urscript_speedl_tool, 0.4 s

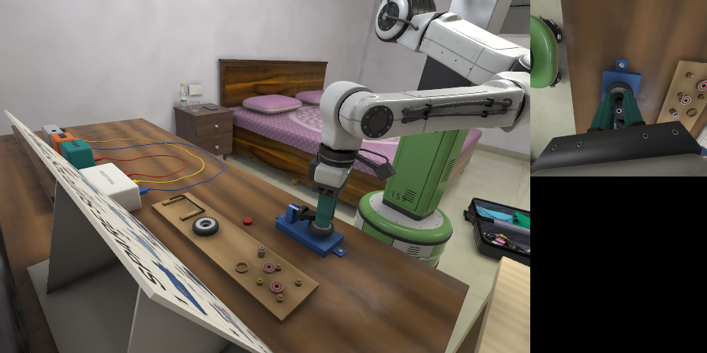R 144 306 459, 0 100 0, -46 0 -89, 21. Camera 370, 3 44 90, 100 -7 0

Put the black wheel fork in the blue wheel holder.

speedl(in_tool([0.000, 0.000, 0.004, 0.00, 0.00, 0.01]), a=5)
rq_move(169)
